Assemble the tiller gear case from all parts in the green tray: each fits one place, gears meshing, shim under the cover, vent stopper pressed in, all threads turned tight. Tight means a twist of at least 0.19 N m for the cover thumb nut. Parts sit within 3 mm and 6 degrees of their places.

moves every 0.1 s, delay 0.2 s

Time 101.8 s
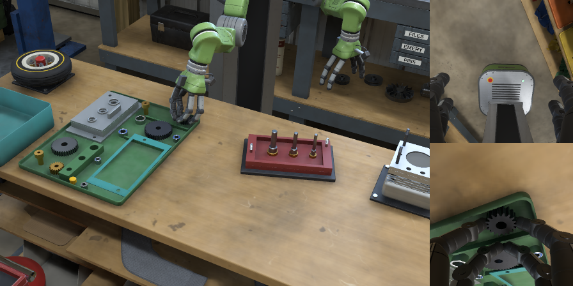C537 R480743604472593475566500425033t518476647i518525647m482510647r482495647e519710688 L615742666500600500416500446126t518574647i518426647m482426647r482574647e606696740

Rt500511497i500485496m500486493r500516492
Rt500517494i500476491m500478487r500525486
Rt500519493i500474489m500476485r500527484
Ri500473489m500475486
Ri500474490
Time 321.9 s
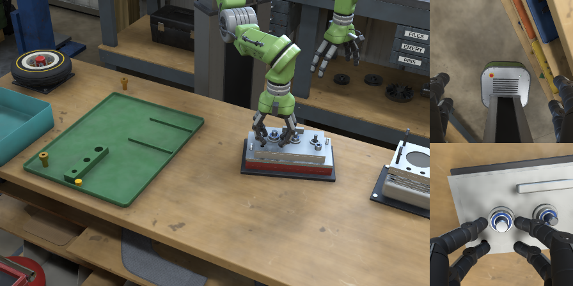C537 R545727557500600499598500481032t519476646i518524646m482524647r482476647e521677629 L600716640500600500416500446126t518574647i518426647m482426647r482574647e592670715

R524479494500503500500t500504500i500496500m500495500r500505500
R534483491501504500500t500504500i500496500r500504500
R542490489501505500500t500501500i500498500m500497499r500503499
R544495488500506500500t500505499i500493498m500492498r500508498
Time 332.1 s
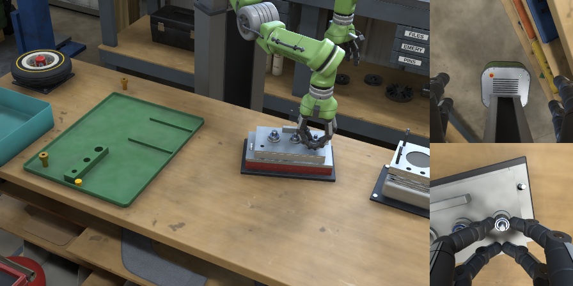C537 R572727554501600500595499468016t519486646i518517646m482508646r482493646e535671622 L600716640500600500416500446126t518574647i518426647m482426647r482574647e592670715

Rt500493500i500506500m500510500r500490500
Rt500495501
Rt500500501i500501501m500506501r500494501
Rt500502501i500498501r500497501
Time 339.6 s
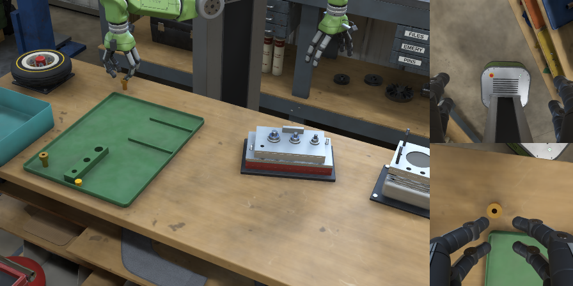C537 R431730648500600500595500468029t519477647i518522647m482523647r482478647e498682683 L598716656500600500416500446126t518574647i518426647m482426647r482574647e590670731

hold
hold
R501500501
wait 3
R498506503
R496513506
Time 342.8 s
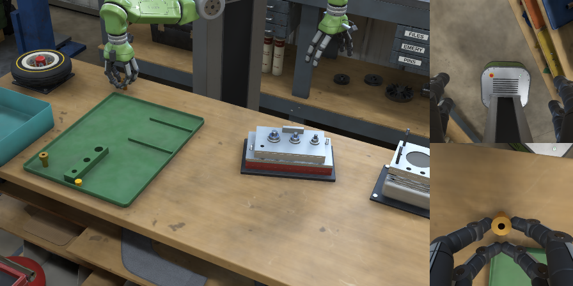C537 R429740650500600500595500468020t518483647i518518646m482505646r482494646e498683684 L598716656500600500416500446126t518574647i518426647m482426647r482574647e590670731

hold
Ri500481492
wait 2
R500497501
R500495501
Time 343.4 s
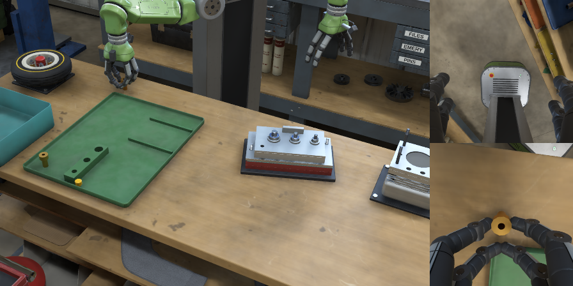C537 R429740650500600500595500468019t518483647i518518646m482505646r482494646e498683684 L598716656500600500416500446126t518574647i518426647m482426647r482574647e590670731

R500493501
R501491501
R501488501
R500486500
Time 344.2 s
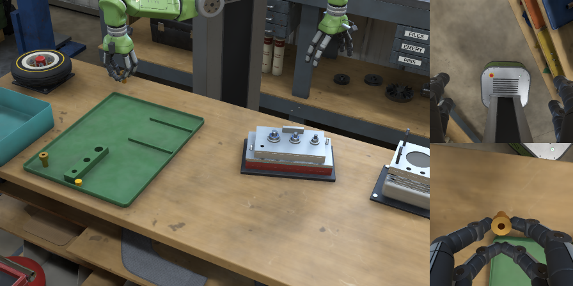C537 R429733650500600500595500468019t518483647i518518646m482505646r482494646e498681683 L598716656500600500416500446126t518574647i518426647m482426647r482574647e590670731

R507478471
R511480461
R515487454i499481493
R520494452i499481493
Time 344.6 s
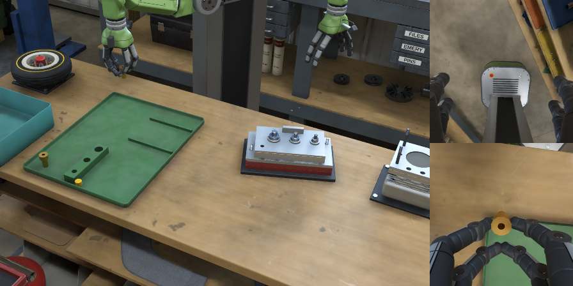C537 R431723640500600500595500468019t518483647i518518646m482505646r482494646e495678681 L598716656500600500416500446126t518574647i518426647m482426647r482574647e590670731

R524498452i499481492
R527499454i498481492
R530499457i498481492
R534499460i498481492
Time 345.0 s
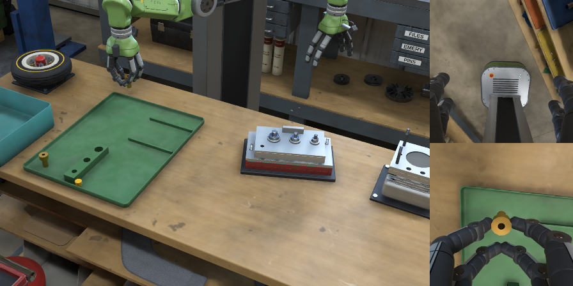C537 R437721622500600501595500468019t518483647i518518647m482505646r482494646e491676673 L598716656500600500416500446126t518574647i518426647m482426647r482574647e590670731

R540499465i498481492
R544499471i498481492
R547499476i498481492
R549499480i498481492
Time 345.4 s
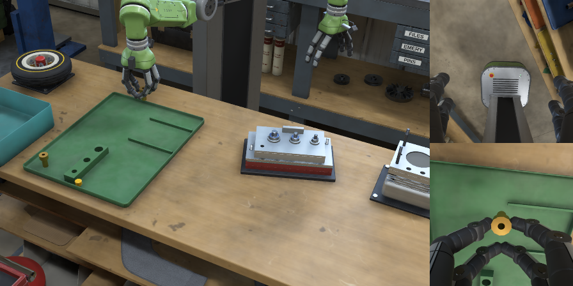C537 R453721603500600501595500468019t518483647i518518646m482505646r482494646e492677666 L598716656500600500416500446126t518574647i518426647m482426647r482574647e590670731

R550498482i498481492
R551499485i498481492
R552499488i498481492
R552499489i498481492
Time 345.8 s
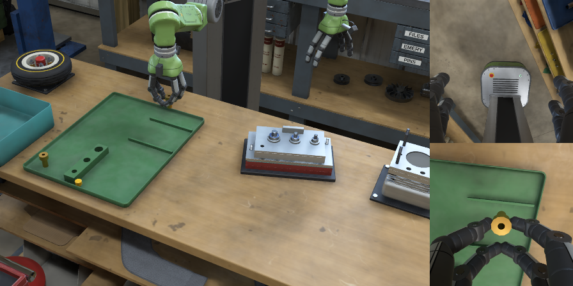C537 R473721593500600501595501468019t518483647i518518646m482505646r482494646e497678663 L598716656500600500416500446126t518574647i518426647m482426647r482574647e590670731

R550499485i498481492
R547499479i498481492
R544499472i497481492
R541499467t501513495i497481492
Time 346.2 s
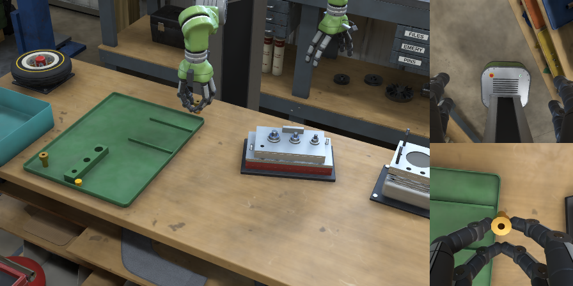C537 R494721586500600501595500468019t518483647i518518646m482505646r482494646e502679660 L598716656500600500416500446126t518574647i518426647m482426647r482574647e590670731

R540498465i497481492
R539498465i497481492
R539498465t500513495i497481492
R538498466i497481492
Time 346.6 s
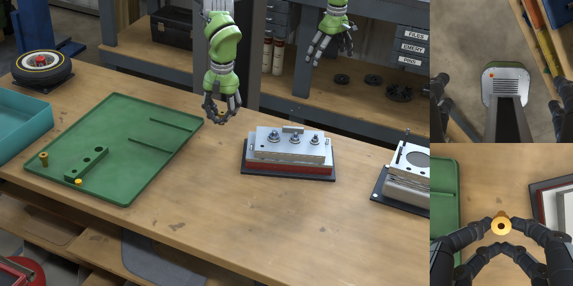C537 R511721571500600501595501468019t519483647i518518646m482505646r482494646e507676648 L598716656500600500416500446126t518574647i518426647m482426647r482574647e590670731

R534497470i497481492
R527497476i497481492
R517499485i497481492
R510501492i497481492
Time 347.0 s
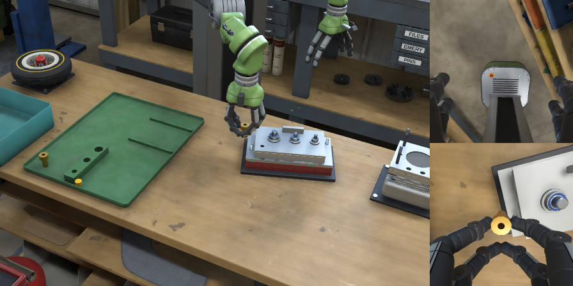C537 R526721557500600501595501468019t519483647i518518646m482505646r482494646e514669633 L598716656500600500416500446126t518574647i518426647m482426647r482574647e590670731

R503501497i497481492
Ri497481492
Ri497481492
Ri497481492
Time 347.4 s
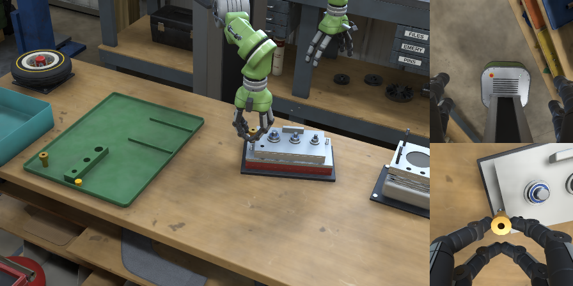C537 R530721553500600501595500468019t519483647i518518646m482505646r482494646e516666629 L598716656500600500416500446126t518574647i518426647m482426647r482574647e590670731

Ri498481492
Ri498481492
R500500502499500501500i498481492
R500502502498500502500i498481492
R500503502i498481492
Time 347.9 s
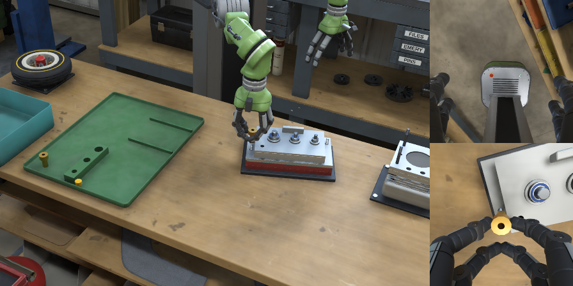C537 R529722553500600500595500468019t519483647i518518646m482505646r482494646e516666629 L598716656500600500416500446126t518574647i518426647m482426647r482574647e590670731

R500504501499500501500i498481492
R500505501i498481492
R500505502i498481492
R500503502i498481492
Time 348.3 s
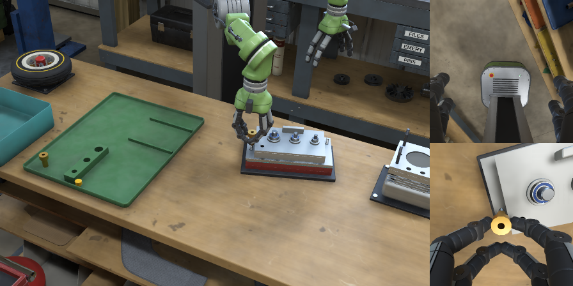C537 R529724553498600498595501468019t519483647i518518646m482505646r482494646e516668630 L598716656500600500416500446126t518574647i518426647m482426647r482574647e590670731

Ri498481492
Ri498481492
Ri498481492
Ri498481492
Ri498481492
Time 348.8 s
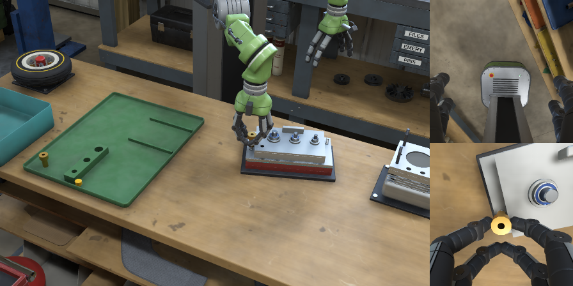C537 R529725553498600498595501468019t519483647i518518646m482505646r482494646e516668630 L598716656500600500416500446126t518574647i518426647m482426647r482574647e590670731

R500499501i498481492
R500501501i498481492
R500502501i498481492
R501502501i498481492
R501501501t500510496i498486494m500488494r500512494
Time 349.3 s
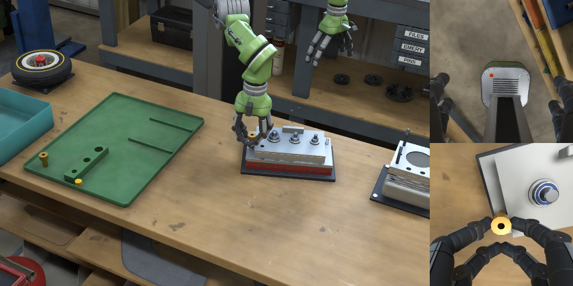C537 R529725553498600498595501468019t519483647i518518646m482505646r482494646e516668630 L598716656500600500416500446126t518574647i518426647m482426647r482574647e590670731

R500500502t500503499i499495498m500496498r500504498
Rt500499500i500501500m500501500r500499500
Rt500499500i500501500m500501500r500499500
Rt500498500i500501500m500502500r500498500
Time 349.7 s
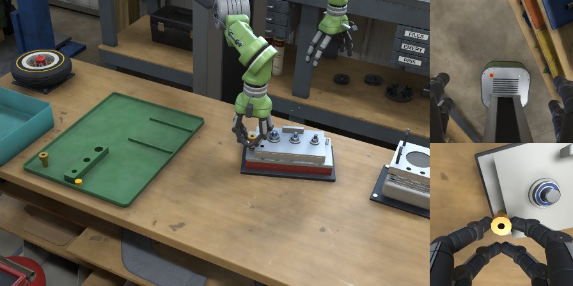C537 R529726553498600498595501468020t519483647i518518646m482505646r482494646e516668630 L598716656500600500416500446126t518574647i518426647m482426647r482574647e590670731

Rt500498500i500502500m500502500r500498500
Rt500495500i500505500m500507500r500493500
Ri500506500m500514500r500487500
Rt499498499i500504500
Rt499501500i500500499r500492501
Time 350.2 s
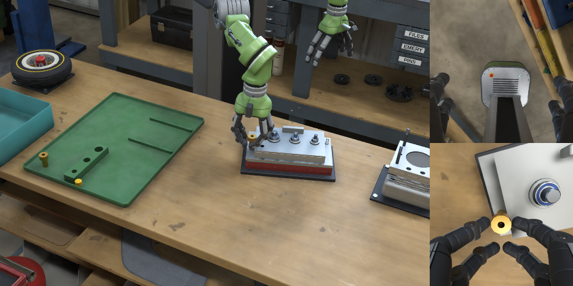C537 R529726553498600498595501468029t519478647i518522647m482511646r482488646e516668630 L598716656500600500416500446126t518574647i518426647m482426647r482574647e590670731

Ri500497500m500504501
Rt500501500
Rm500501500r500499500
hold
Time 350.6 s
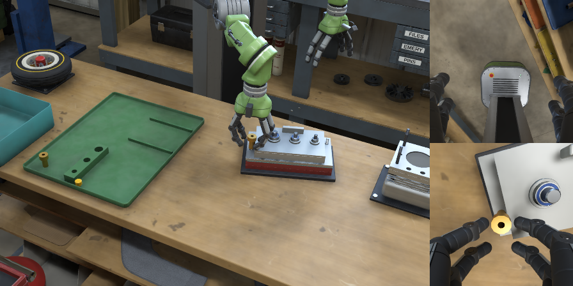C537 R529726553498600498595501468030t518477647i518523646m482521647r482478647e516668630 L598716656500600500416500446126t518574647i518426647m482426647r482574647e590670731

hold
R501498505
R503497509501500499500t500503500i500497500m500498500r500503500
R504496512t500505500i500495500m500496500r500505500
R503496511501496498500t500505500i500495500m500496500r500505500
R502498507501476499500t500501500i500499500m500498500r500501500
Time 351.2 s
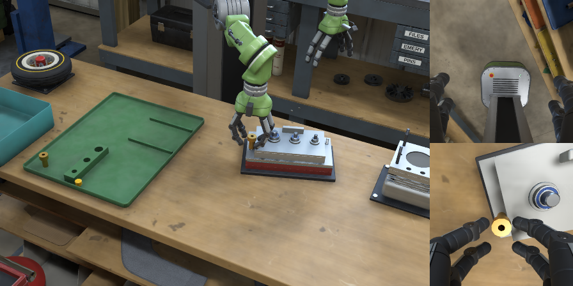C537 R530726554498600499595501468028t518478647i518522647m482522646r482478647e516669631 L598716656500600500416500446126t518574647i518426647m482426647r482574647e590670731

R500499503500454500500t500506498i500491497m500491497r500509497
R500499501500442500500t500501500i500498500m500498500r500502500
R500499502500440500500t500504498i500494498m500495498r500506498
R500499502500440500500t500509497i500488496m500489496r500512496
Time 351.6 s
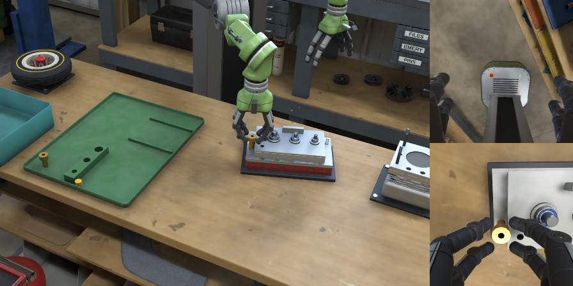C537 R531725557500600500600500500018t518483646i518517646m482517646r482483646e516670633 L598716656500600500416500446126t518574647i518426647m482426647r482574647e590670731

R500499502500440500500t500499501i500502501m500502501r500498501
R500498501499440501500
R500498501499440501500i500509503
R500499502500440500500i500504501
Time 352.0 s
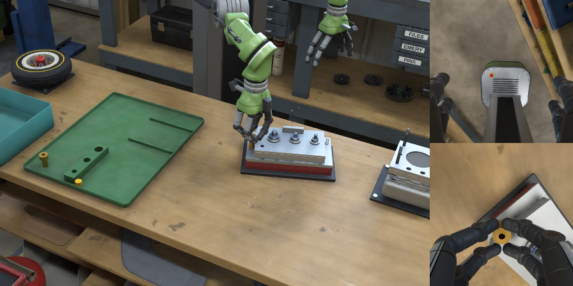C537 R531725558501600500565499576002t518490644i518508644m482509643r482492644e516668633 L598716656500600500416500446126t518574647i518426647m482426647r482574647e590670731

R500499501500439500500
R500499501500439500500
R501499501500440500500
R500499502499440500500
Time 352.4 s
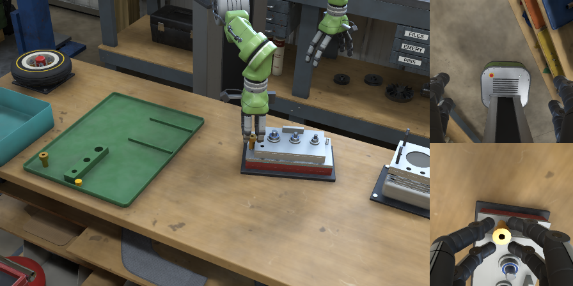C537 R531725558500600500483500599016t518484647i518516647m482516646r482484647e516666633 L598716656500600500416500446126t518574647i518426647m482426647r482574647e590670731

R500499502499440500500
R500499502500440500500
R500499501500440500500
R500499501500440500500
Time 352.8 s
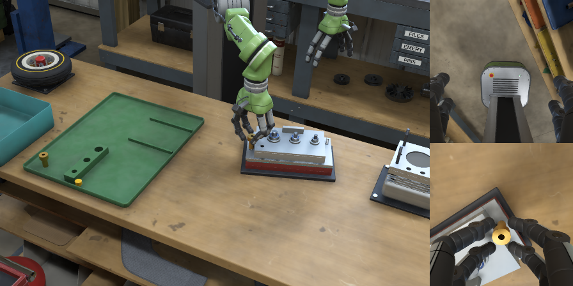C537 R531725558500600500414500551016t518484647i518516647m482516646r482484647e516664634 L598716656500600500416500446126t518574647i518426647m482426647r482574647e590670731

R500499501500440500500
R500498501499440500500
R500499502499443500500t500503500i500497500m500498500r500503500
R500500502500464500500t500505500i500495500m500496500r500505500
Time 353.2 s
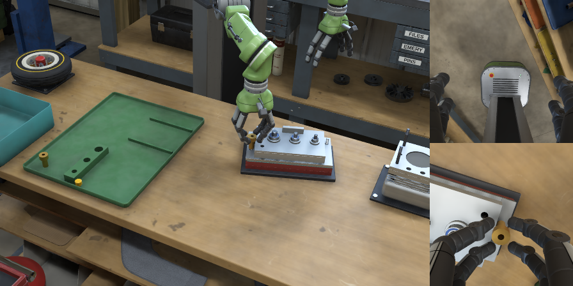C537 R531725557500600500405500468016t518484647i518516647m482516646r482484647e516661633 L598716656500600500416500446126t518574647i518426647m482426647r482574647e590670731

R500502502500486500500t500505500r500505500
R500501501500498500500t500505500i500495500m500496500r500505500
R499500502t500505500i500495500m500496500r500505500
R498499502t500505500i500495500m500496500r500505500
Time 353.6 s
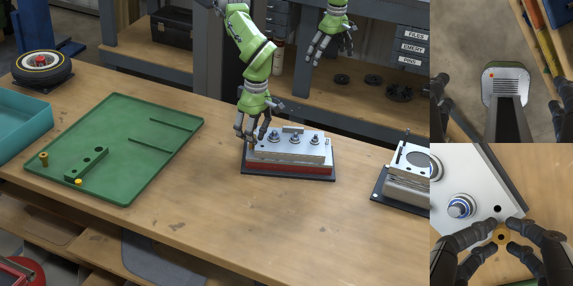C537 R531726558500600500435500424009t518488647i518513647m482514646r482487647e516660634 L598716656500600500416500446126t518574647i518426647m482426647r482574647e590670731

R497499504500504500500t500504500i500495500m500496500r500505500
R498499504500524500500i500499500m500496501
R500500503500547500500m500496500
R500500503500559500500t500508496i500489495m500492496r500509495
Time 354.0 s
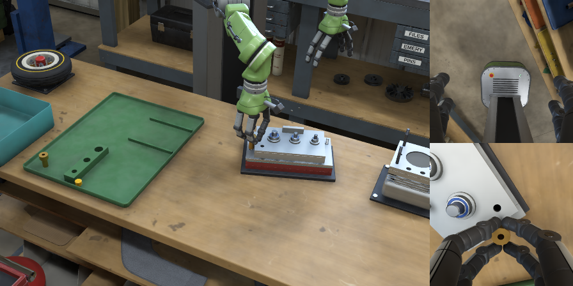C537 R530726558500600500434500425000t519493647i518508647m482509646r482493647e516660634 L598716656500600500416500446126t518574647i518426647m482426647r482574647e590670731

R501499503500561500500t500520489i500473484m500475485r500526484
R501499503500562500500t500530480i500460471m500463472r500539470
R502499503500562500500t499531478i500458467m500460468r500542466
R502499503500562500500i500460468r500541467
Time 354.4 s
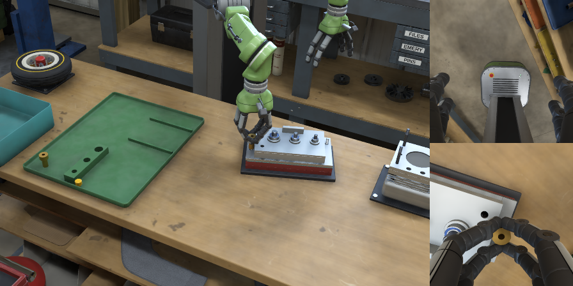C537 R531726558500600500401500489000t519495646i518505646m482506646r482495646e516663635 L598716656500600500416500446126t518574647i518426647m482426647r482574647e590670731

R503499503500562500500
R503499502500562499500
R503499501500562499500
R503498501501562499500
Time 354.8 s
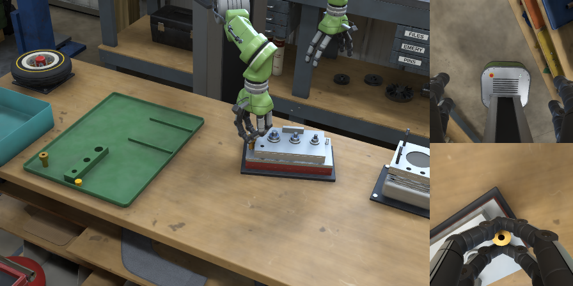C537 R531726558500600499428500570000t519497646i518504645m482506645r482497645e516666634 L598716656500600500416500446126t518574647i518426647m482426647r482574647e590670731

R503498500501562500500
R502498500500562500500
R502498499500561500500
R502498499500562500500
